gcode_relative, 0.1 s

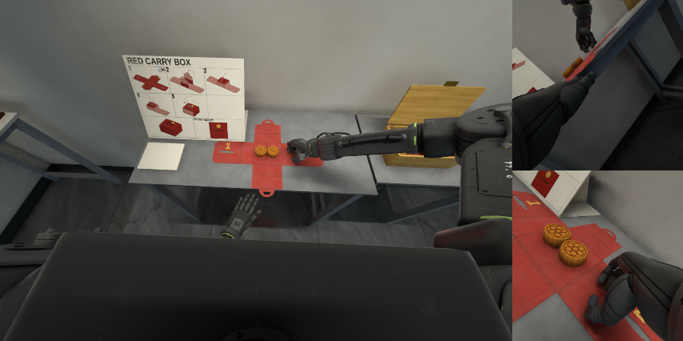R 501 -120 788, -9 24 -97, 94 34 0, 12, tips 14 22 91, 14 57 92, 5 36 62, -8 34 56, -18 33 50. L 256 42 720, 32 -12 -94, -88 34 -34, 25, tips 47 -87 63, 23 -120 82, 4 -129 86, -15 -121 81, -33 -102 73. Base. Camera 117 3 1377, 47 2 -88, 4 -100 0

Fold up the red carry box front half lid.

T1 G91 G1 X0.4 Y-0.6 Z-4.0 A0.0 B0.0 C0.0 S11.8
T2 G91 G1 X1.6 Y-13.2 Z0.0 A0.2 B0.0 C0.4 S24.7
